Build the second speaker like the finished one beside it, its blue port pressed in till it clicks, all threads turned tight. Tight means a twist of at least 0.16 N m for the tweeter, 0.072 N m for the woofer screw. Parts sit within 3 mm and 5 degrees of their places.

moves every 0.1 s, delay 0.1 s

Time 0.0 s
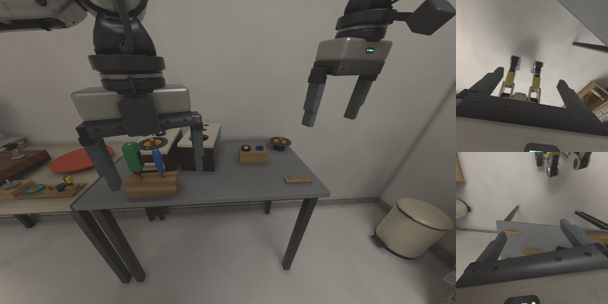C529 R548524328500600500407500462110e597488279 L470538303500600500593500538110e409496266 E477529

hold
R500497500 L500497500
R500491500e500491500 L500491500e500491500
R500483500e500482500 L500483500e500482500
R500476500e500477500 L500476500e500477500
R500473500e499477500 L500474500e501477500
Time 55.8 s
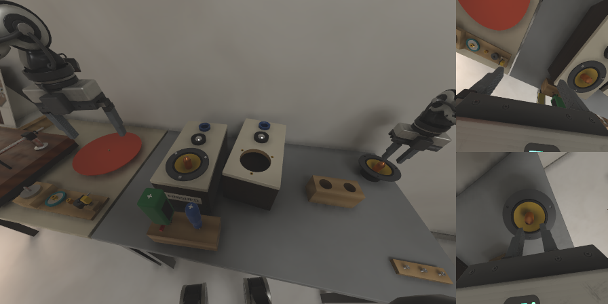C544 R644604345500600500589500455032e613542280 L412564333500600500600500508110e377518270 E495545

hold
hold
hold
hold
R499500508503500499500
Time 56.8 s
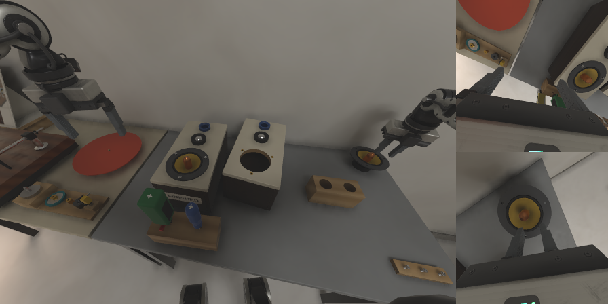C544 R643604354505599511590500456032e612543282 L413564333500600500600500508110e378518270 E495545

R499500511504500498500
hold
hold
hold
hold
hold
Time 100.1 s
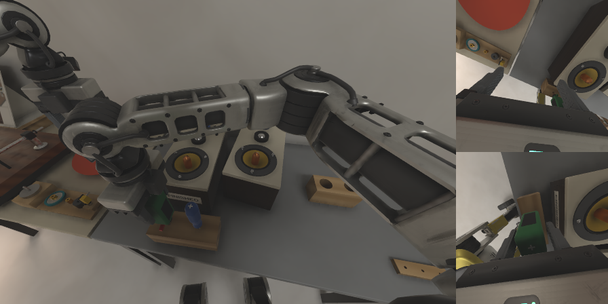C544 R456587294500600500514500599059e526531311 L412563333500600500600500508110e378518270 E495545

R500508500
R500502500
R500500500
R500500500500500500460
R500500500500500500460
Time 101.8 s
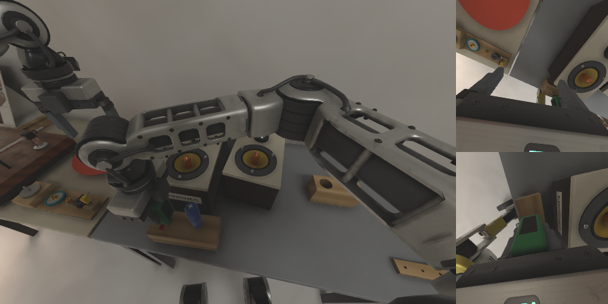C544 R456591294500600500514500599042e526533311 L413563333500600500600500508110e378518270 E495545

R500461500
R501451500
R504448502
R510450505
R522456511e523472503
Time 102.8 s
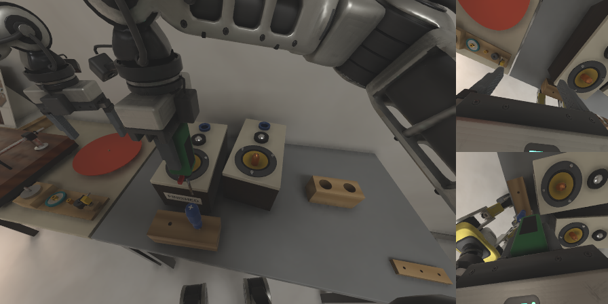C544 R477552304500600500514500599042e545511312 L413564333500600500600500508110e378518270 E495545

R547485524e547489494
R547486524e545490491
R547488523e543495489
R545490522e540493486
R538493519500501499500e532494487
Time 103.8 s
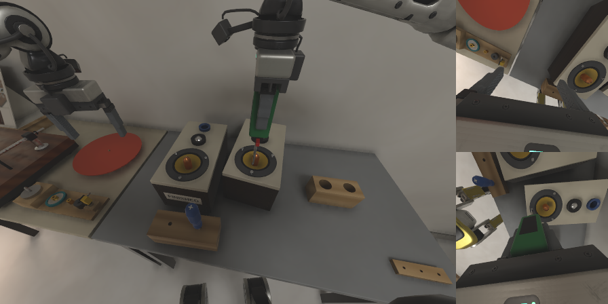C544 R514547323500600500516500599042e582507304 L412564333500600500600500508110e377518270 E495545

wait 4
R500499500
hold
hold
R500505500
R500511499
R500513499
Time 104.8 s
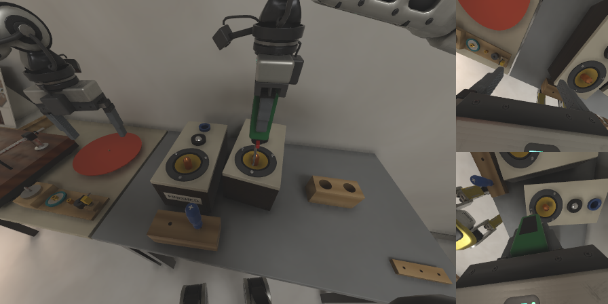C544 R514549323500600500516500599042e582508305 L413564333500600500600500508110e377518270 E495545

R500512499
R500509499
R500507500
R500507500
R500507500
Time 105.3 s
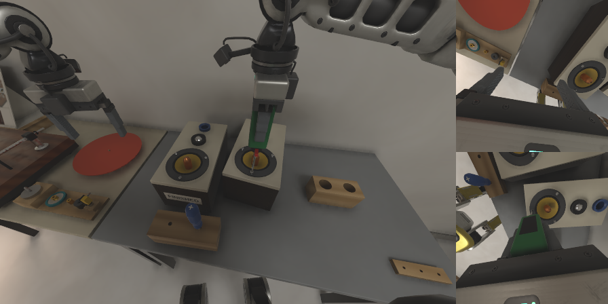C544 R514554322500600500516500599042e583511305 L413564333500600500600500508110e377518271 E495545

R500508500
R500509501
hold
hold
hold
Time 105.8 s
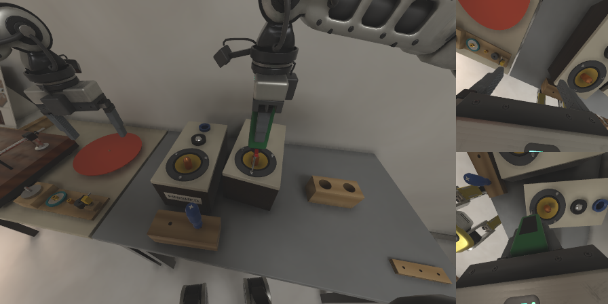C544 R514554322501600500516500599042e583511306 L413564333500600500600500508110e377518271 E495545

R500509501
hold
R500510500
hold
hold
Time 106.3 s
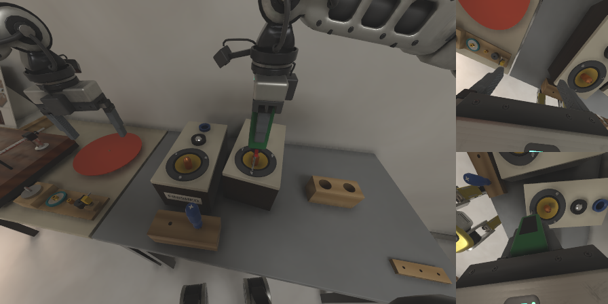C544 R514555322501600501516499599042e583511306 L412564333500600500600500508110e377518271 E495545

R500510501
hold
hold
R500510501
hold
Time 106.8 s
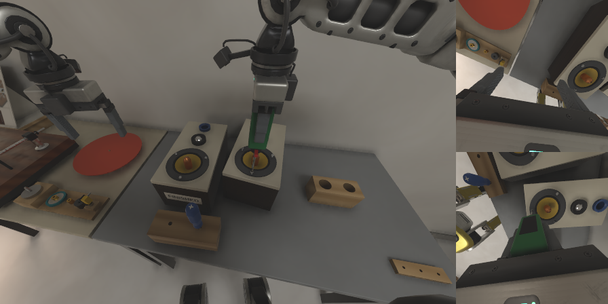C544 R514555322501600500516500599042e583512306 L413564333500600500600500508110e377518271 E495545

hold
R500510501
hold
hold
R500510501
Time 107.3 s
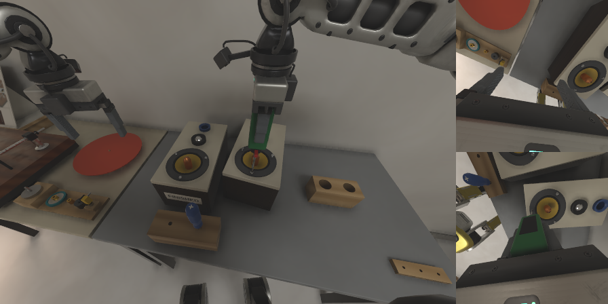C544 R514555322501600500516500599042e583512306 L413564333500600500600500508110e377518271 E495545

hold
R500510501
hold
hold
hold
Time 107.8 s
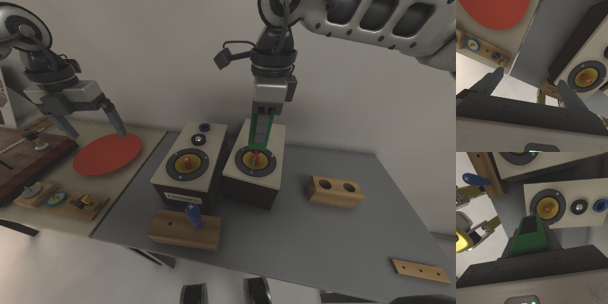C544 R514555322501600500516500599042e583512306 L413564333500600500600500508110e377518271 E495545

hold
hold
hold
hold
hold
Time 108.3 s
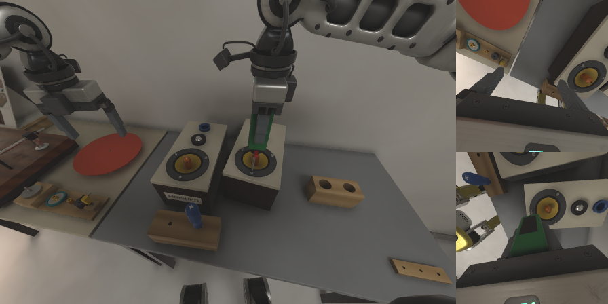C544 R514555322501600500514500599042e583512306 L413564333500600500600500508110e378518271 E495545

hold
hold
hold
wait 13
R500505500
R500501500500501501500
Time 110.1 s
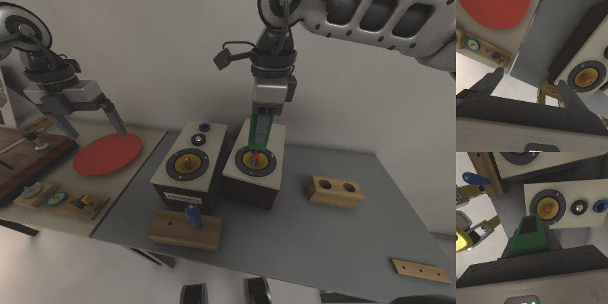C544 R514555322501600500515500599042e583512306 L413564333500600500600500508110e377518271 E495545

R500499500500498501500
R500498500500495501500
hold
R500498500500498500500
hold
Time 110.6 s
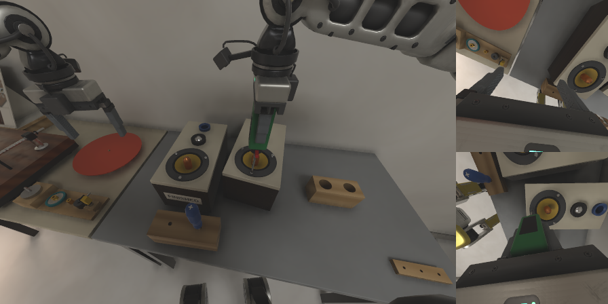C544 R514555322500600500510500599042e583512305 L412564333500600500600500508110e377518270 E495545

hold
hold
R499490501
R499481503
R498478510
R496482518
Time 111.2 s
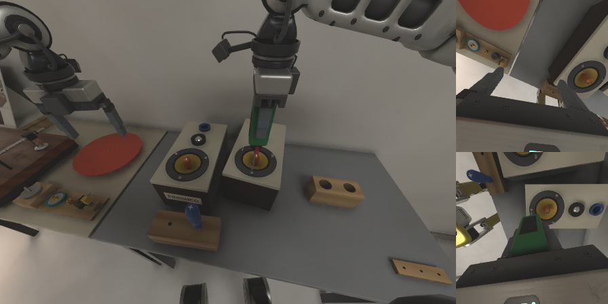C544 R514551323500600500510500600042e582510305 L413564333500600500600500508110e377518270 E495545

R495486524
R494489527500501500500
R494491529
R494494530e483491502
R494498530e482488501
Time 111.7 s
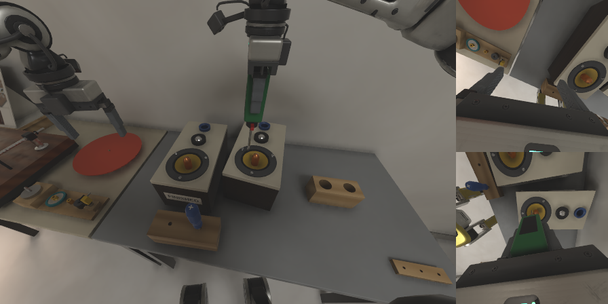C544 R511544336500600499511500599042e575508307 L413564333500600500600500508110e377518270 E495545

R494500527e484493502
R496507518
R498512509
R499509503
hold
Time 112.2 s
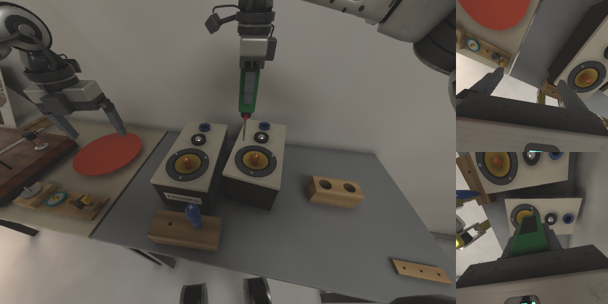C544 R509547347500600500511500599042e568507309 L413564333500600500600500508110e377518270 E495545

hold
hold
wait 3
R501505499
R501511499
R500514499
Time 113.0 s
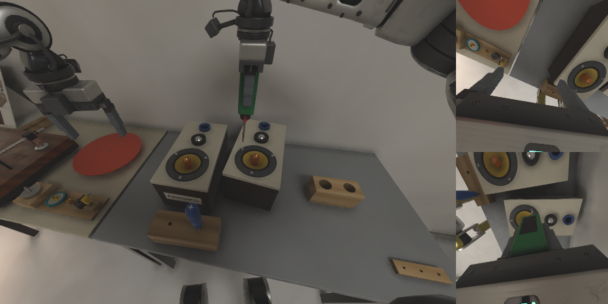C544 R509549347500600500511500599042e569508309 L413564333500600500600500508110e377518270 E495545

R500512499
R501510499
R500508499
R500507500
R500509500
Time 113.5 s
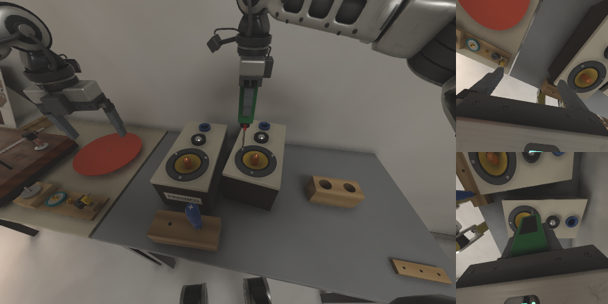C544 R509554347500600500511500599042e570510310 L412564333500600500600500508110e377518271 E495545

hold
R500510501
hold
hold
R500510501
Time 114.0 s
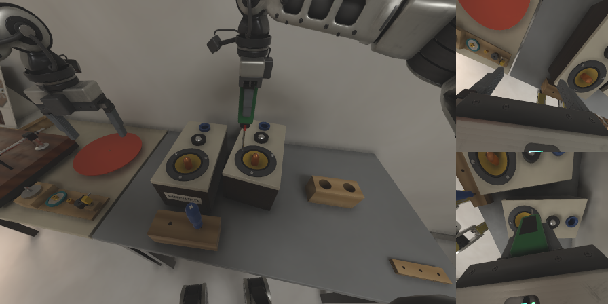C544 R509554347500600500511500599042e570510310 L413564333500600500600500508110e377518271 E495545

hold
R500510501
hold
R500511501
hold
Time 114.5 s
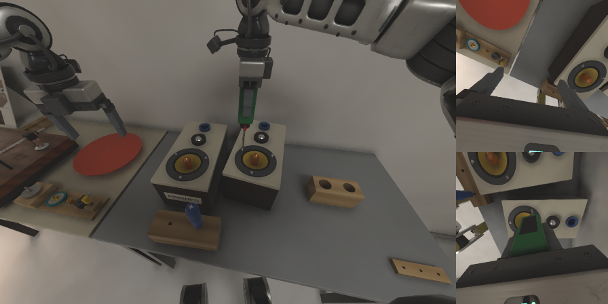C544 R509554347500600500511500599042e570510310 L412564333500600500600500508110e377518271 E495545

hold
hold
hold
R500511501
hold
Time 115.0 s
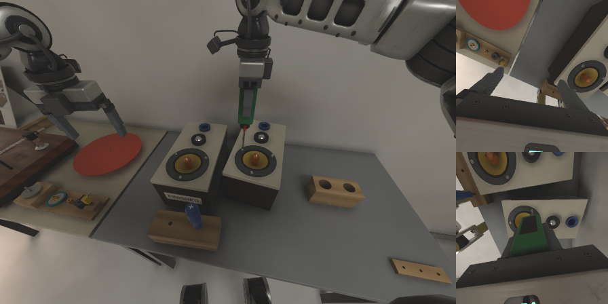C544 R509555347500600500511500599042e570510310 L413564333500600500600500508110e377518271 E495545

hold
R500511501
hold
hold
R500511501
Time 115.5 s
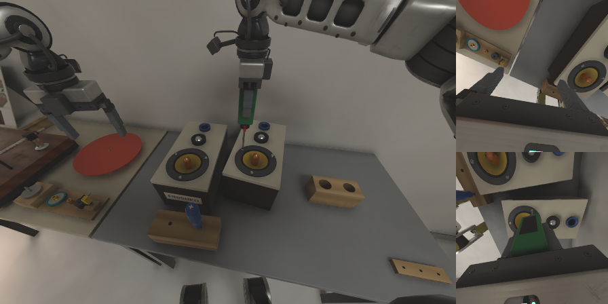C544 R509555347500600500511500599042e570510310 L413564333500600500600500508110e377518271 E495545

hold
hold
hold
hold
hold
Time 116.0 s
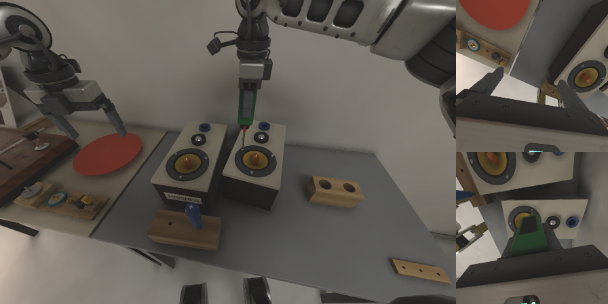C544 R509555347500600500511500599042e570510310 L413564333500600500600500508110e377518271 E495545

hold
hold
hold
hold
hold
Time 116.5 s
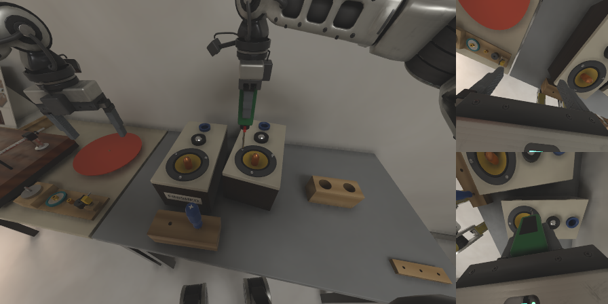C544 R509556347500600500510500599042e570511310 L413564333500600500600500508110e377518271 E495545

hold
hold
hold
hold
hold
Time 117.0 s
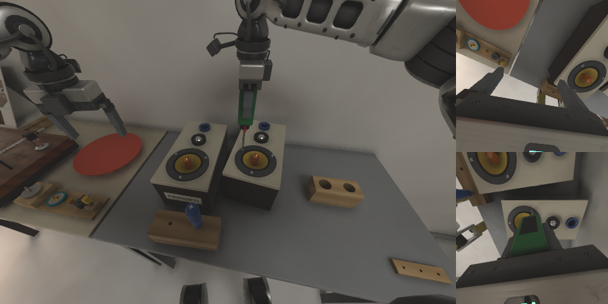C544 R509556347500600500509500600042e570511310 L413564333500600500600500508110e377518271 E495545

hold
hold
hold
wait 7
R500504500
R500501500
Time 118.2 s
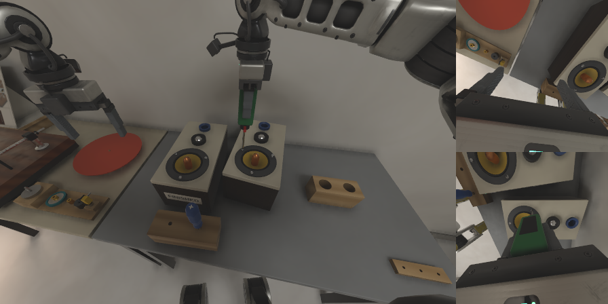C544 R509556347500600500509500600042e570511310 L413564333500600500600500508110e377518271 E495545

R500499500500498500500
R500498500500496500500
R500497500500496500500
hold
hold
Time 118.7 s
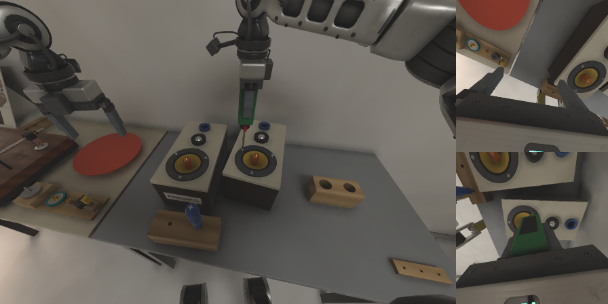C544 R509555347500600500505500600042e570510310 L412564333500600500600500508110e377518270 E495545

hold
R500490500
R502481499
R510478497
R518481494
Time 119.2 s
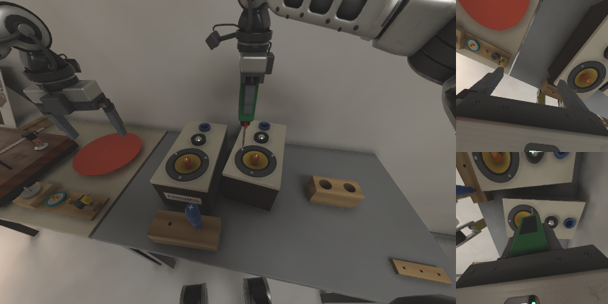C544 R510550346500600500505500600042e571508309 L413564333500600500600500508110e378518270 E495545

R524485492500501500500
R527489491
R528491491
R528493491
R527497491
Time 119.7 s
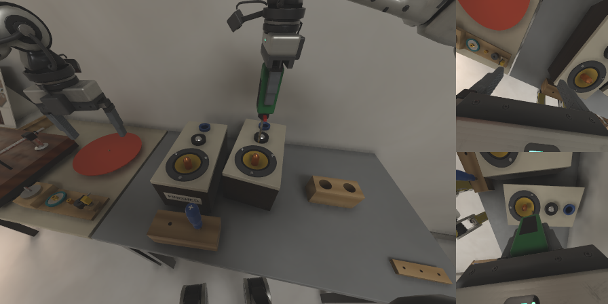C544 R522544343500600500506499600042e581507305 L413564333500600500600500508110e377518270 E495545

R525501492
R517507495499501500500e516503491
R508512497
R502508499500500500500
hold
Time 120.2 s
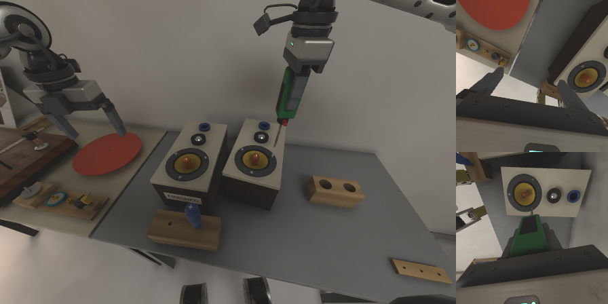C544 R533547339500600500506500600042e591509300 L412564333500600500600500508110e377518270 E495545

R500499500
hold
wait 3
R500505499
R500511499
R501513499
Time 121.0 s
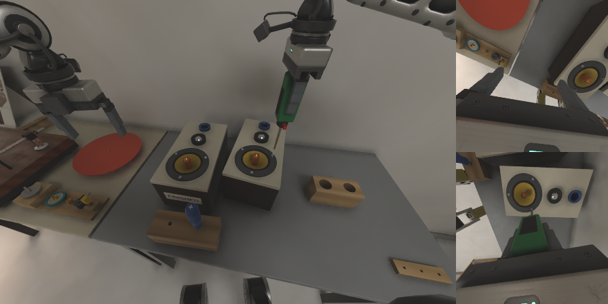C544 R533549339500600500506500600042e591509300 L413564333500600500600500508110e377518270 E495545

R500512500
R500509500
R500507500
R500507500
R500508500
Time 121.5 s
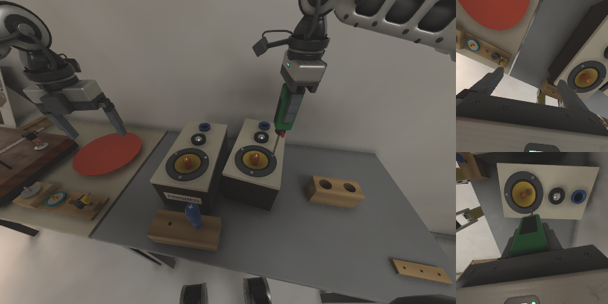C544 R533554339500600500506500600042e592512300 L413564333500600500600500508110e378518271 E495545

R500509500
hold
R500509501
R500510501
hold
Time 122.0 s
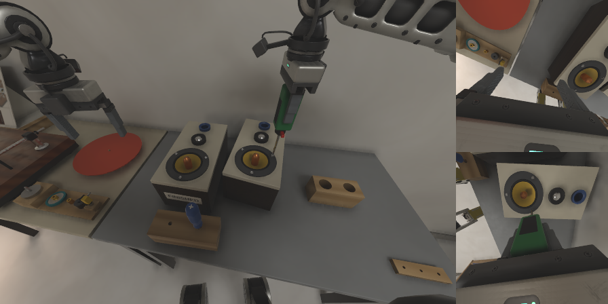C544 R533554339500600500506500600042e592512300 L413564333500600500600500508110e378518271 E495545

hold
hold
R500510501
L500500501
R500510501
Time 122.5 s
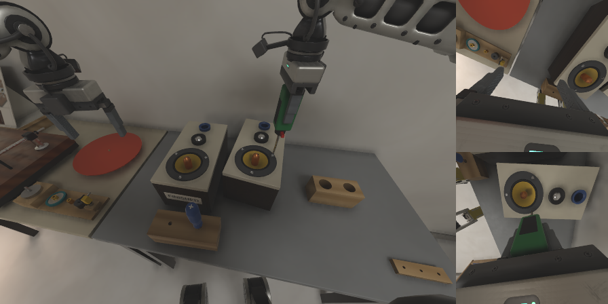C544 R533554339500600500506500600042e592512300 L413564333500600500600500508110e378518271 E495545

hold
hold
R500510501
hold
R500510501
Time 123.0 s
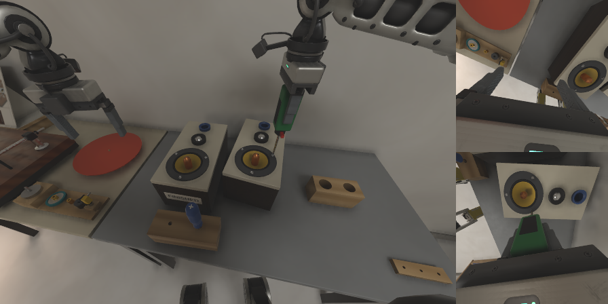C544 R533554339500600500506500600042e592512300 L412564333500600500600500508110e378518271 E495545

hold
R500510501
R500511501
hold
hold
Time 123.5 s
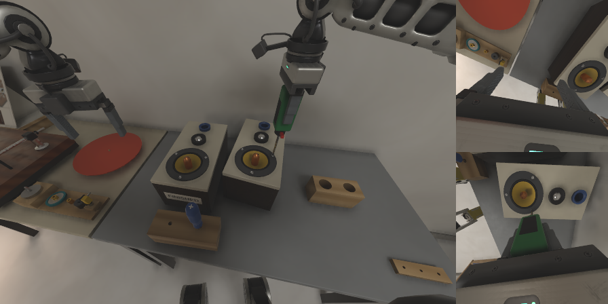C544 R533555339501600500506500600042e592513301 L412564333500600500600500508110e378518271 E495545

hold
hold
hold
hold
hold
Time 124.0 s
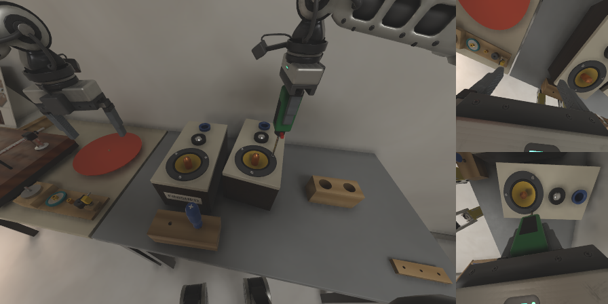C544 R533555339501600500506500600042e592513300 L412564333500600500600500508110e378518271 E495545

R500510501
hold
hold
hold
hold
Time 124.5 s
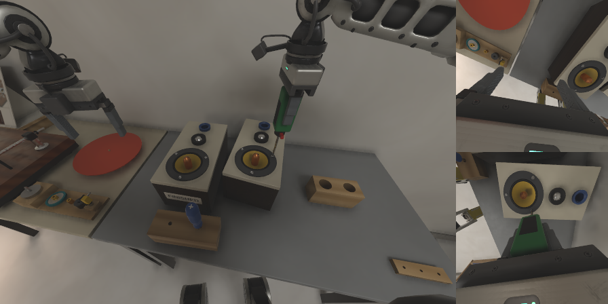C544 R533555339500600500506500600042e592513300 L412564333500600500600500508110e378518271 E495545

hold
hold
hold
hold
hold
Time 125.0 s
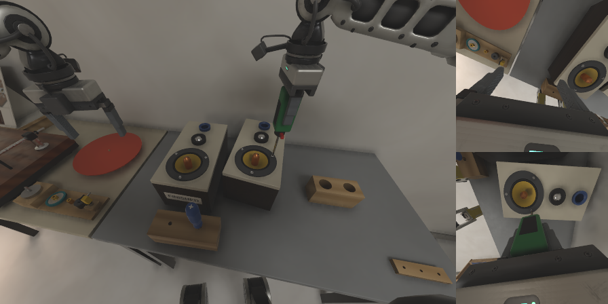C544 R533555339501600500504500600042e592513300 L412564333500600500600500508110e378518271 E495545

hold
hold
hold
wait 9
R500505500
R500501500
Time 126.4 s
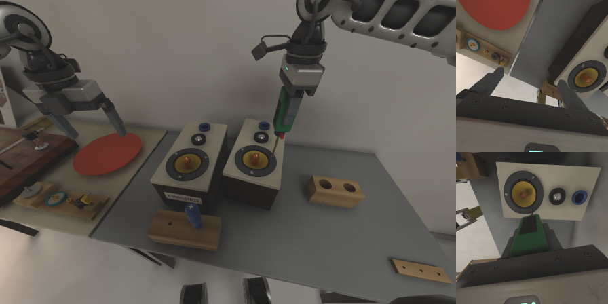C544 R533555339500600500505500600042e592513300 L412564333500600500600500508110e378518271 E495545

R500499500500498501500
R500498500500495501500
R500498500500495500500
R500498500500498500500
hold
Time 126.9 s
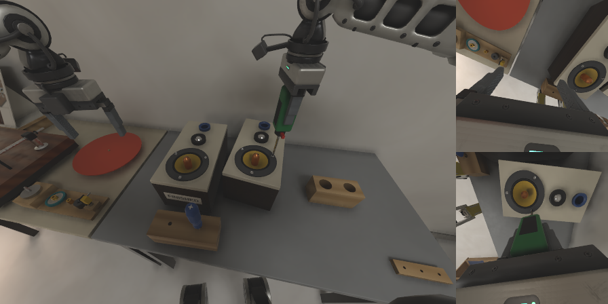C544 R533555339500600500500500600042e592513300 L412564333500600500600500508110e377518270 E495545

hold
R499489500
R498480499
R491477495500501500500
R483481489
R471487483500501500500e483486505
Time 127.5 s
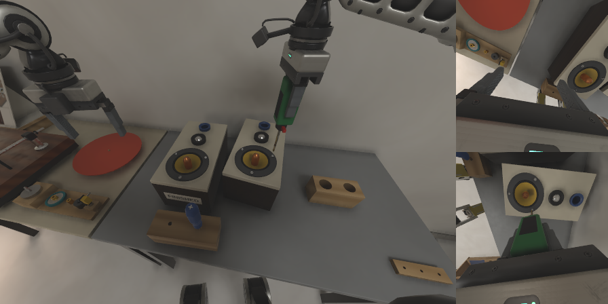C544 R530548337500600500501500600042e589509301 L412564333500600500600500508110e377518270 E495545

R461493477500502500500
R456498474500502500500
R455502474500502500500
R455505474500502500500
R456506474500502501500
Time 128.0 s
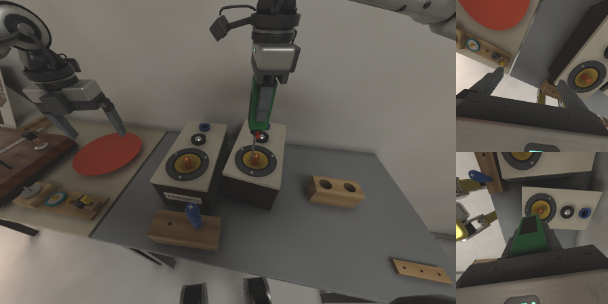C544 R511546326500600500504500600042e578504305 L412564333500600500600500508110e377518270 E495545

R456508473500502501500
R456509474500503500500e463492505
R456509474
R457510475500502500500
R457511475500502501500
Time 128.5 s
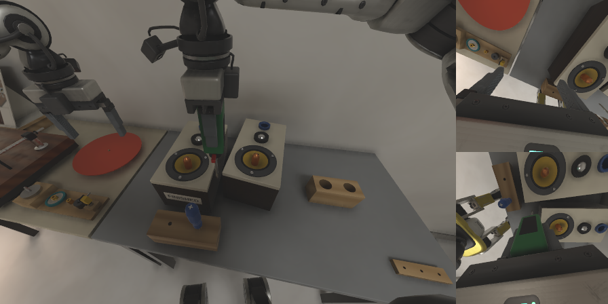C544 R485551311501600500509500600042e554501309 L412564333500600500600500508110e378518270 E495545

R457513475500502501500
R458515475500502500500
R460518476500502500500
R465522479500502501500
R472525483500502501500
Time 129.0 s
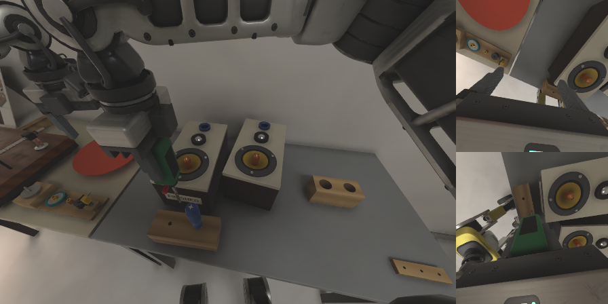C544 R464559299501600500512500599042e535502308 L412564333500600500600500508110e378518270 E495545

R483523491
R493518497500501500500
R500510500
hold
hold
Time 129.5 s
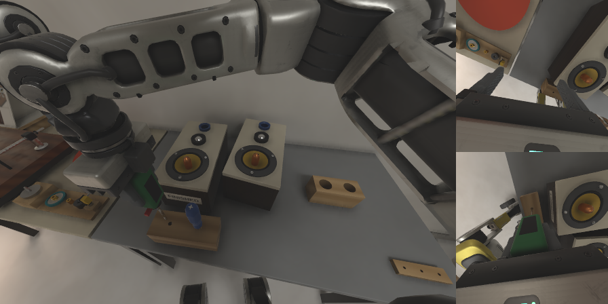C544 R456570294500600500515500599042e526507307 L412564333500600500600500508110e377518270 E495545

hold
hold
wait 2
R500507500
R500515500
R500517499
